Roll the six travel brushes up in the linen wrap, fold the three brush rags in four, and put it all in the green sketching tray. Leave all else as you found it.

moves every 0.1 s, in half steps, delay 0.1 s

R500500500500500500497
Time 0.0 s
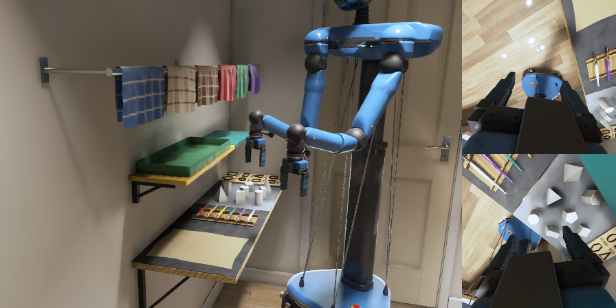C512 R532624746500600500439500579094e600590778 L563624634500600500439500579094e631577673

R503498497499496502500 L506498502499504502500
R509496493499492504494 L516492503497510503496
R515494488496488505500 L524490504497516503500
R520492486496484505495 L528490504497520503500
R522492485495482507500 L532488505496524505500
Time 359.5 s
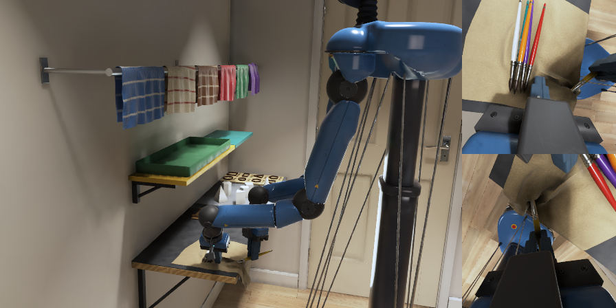C512 R522673592494600498443498582010e592605637 L491674589512588546596500473000e560604547

R490500505500480506500 L500504500507500498500
R488500504501478504500
R488502504501476504500
R486500504501474504500
R484500503501474503500 L500506500
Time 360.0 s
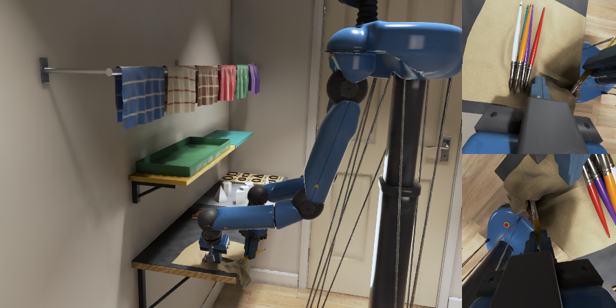C512 R519674594489599496428495569010e593605638 L491674589513586549596501473000e560604547

R484500503501474503500
R486500504501476504500
R490500503499482502500
R496500501500490500500
R498500499
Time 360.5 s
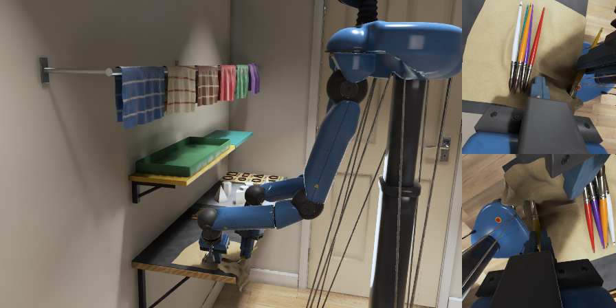C512 R515674595488599494414492551010e591605638 L491674589513586549596501473000e560604547

hold
hold
L500508500
hold
L501510503
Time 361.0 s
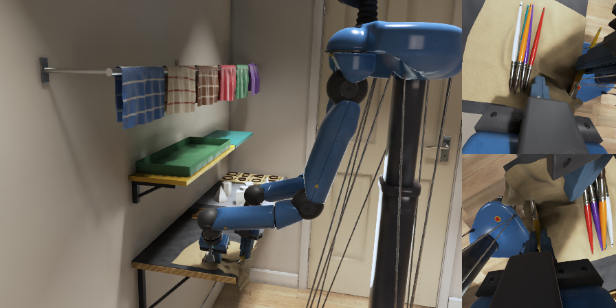C512 R515674595488599495414492550010e591605637 L491674589513586549596501473000e560604547

hold
L501512503
hold
hold
hold
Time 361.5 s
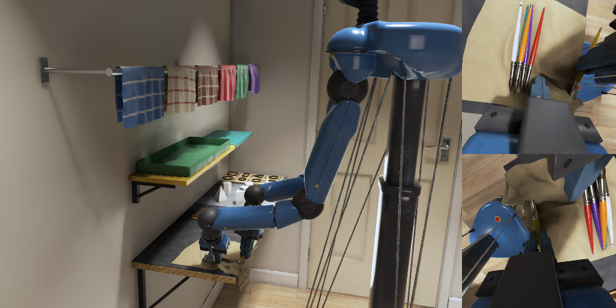C512 R515674595487599495414492550010e591605637 L491674589513586549596501473000e560604547

hold
hold
hold
R501500498500496500500
R503500497
R506500496500496500500
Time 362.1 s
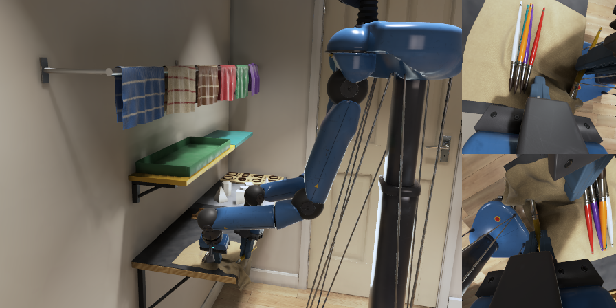C512 R515674595487599495414492550010e591605637 L491674589513586549596501473000e560604547

R506500494498494499500
R508500494498492499500
R509500493501490498500
R510500491501490498500 L499512502
R497500501498502499500
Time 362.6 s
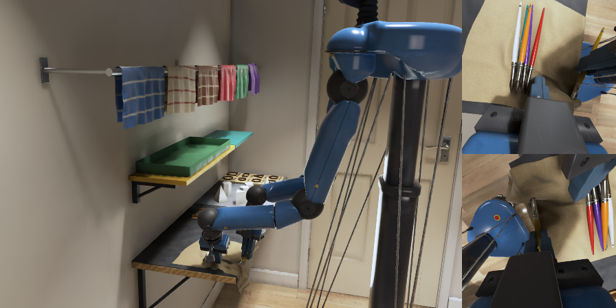C512 R517674594487599495412491547011e592605637 L492674589514586549596500473000e560604547

hold
R497500501
R498500499500498500500
hold
hold
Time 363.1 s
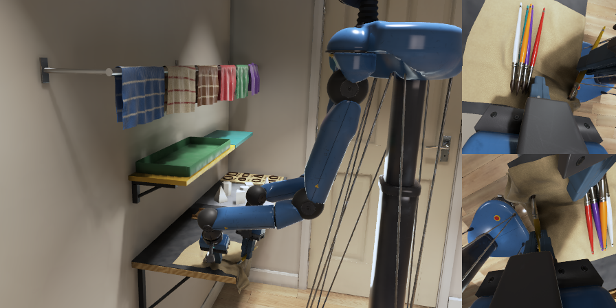C512 R516674595487599495413491548011e592605638 L492674589514586549596501473000e560604547

hold
hold
hold
hold
hold
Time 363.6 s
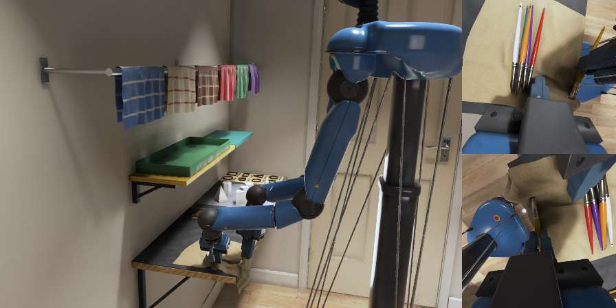C512 R516674595487599495413490548011e592605638 L492674589514586549596501473000e559604547

hold
hold
hold
hold
hold
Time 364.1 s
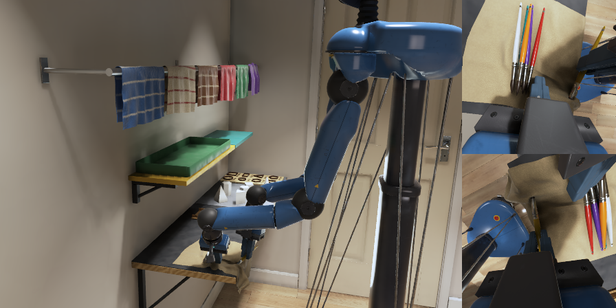C512 R516674595487599495413490548011e592605638 L492674589514586549596501473000e559604547

hold
hold
hold
hold
hold
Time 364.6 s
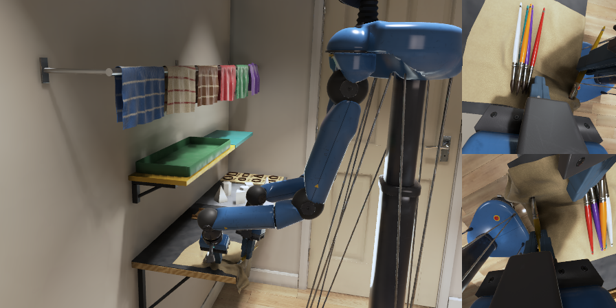C512 R516674595487599495413490548011e592605638 L492674589514586549596501473000e560604547

hold
R503500497499508497500
R506500496499516496500
R508500496498522495500
R508500496498528495500
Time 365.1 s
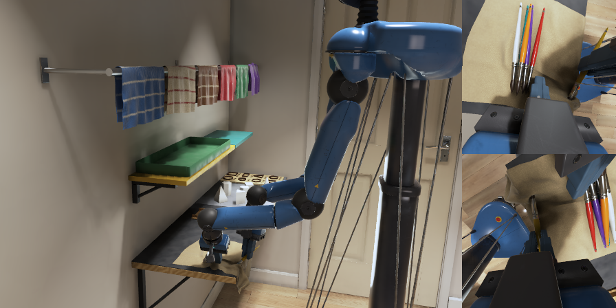C512 R517674594488599496416492554011e592605637 L492674589514586549596501473000e559604547

R510500497499530496500
R508500496500530494500
R508500496498530493500
R508500496498530495500
R510500495499530496500
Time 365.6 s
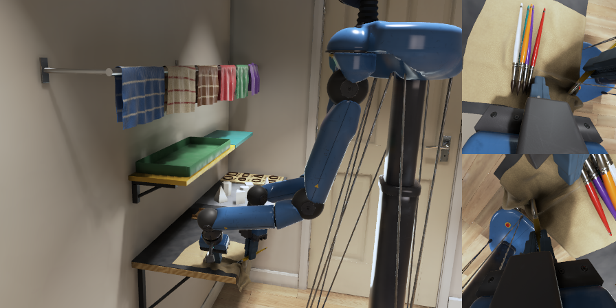C512 R520673593492600498434496575010e591605637 L491674589513586550596501473000e559604547

R511500493499528496500 L501514503
R509500493499528496500
R507500492499530496500
R508500490499530496500
R508500488499530496500
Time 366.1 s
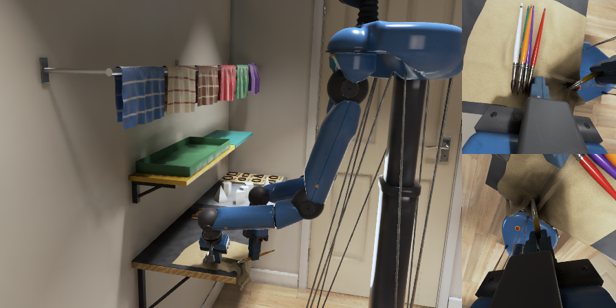C512 R523673591495600499458499591010e591605636 L491674589513586550596501473000e559604547

R508500490499526496500
R507502492499524496500
R505502493499520496500
R503500492499514497500
hold
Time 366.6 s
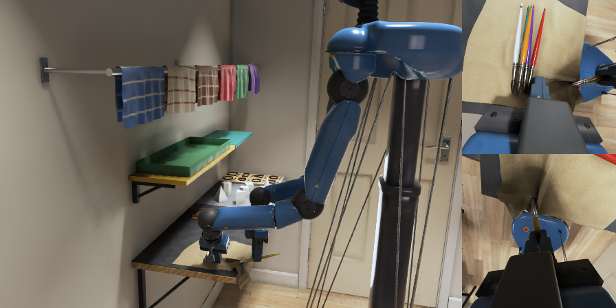C512 R525673589498600500482500598010e591604635 L491674589513586550596501473000e559604547

hold
R499502502501500498500
hold
hold
L501516503
